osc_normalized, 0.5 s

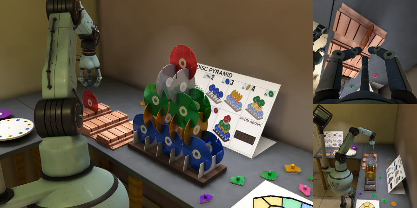R 476 -280 152, 4 2 -100, 23 -97 -1, 19, tips 0 -17 146, 15 9 147, -15 9 146. Base. Camera -989 232 687, 79 -47 -38, -51 -86 1

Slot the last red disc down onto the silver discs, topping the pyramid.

[-0.016, -0.003, -0.115, 0.029, -0.064, 0.024, 0.88, 0.000, 0.028, -0.002, -0.031, -0.018, -0.006, 0.023, -0.018, -0.002, 0.000, 0.000, 0.000]
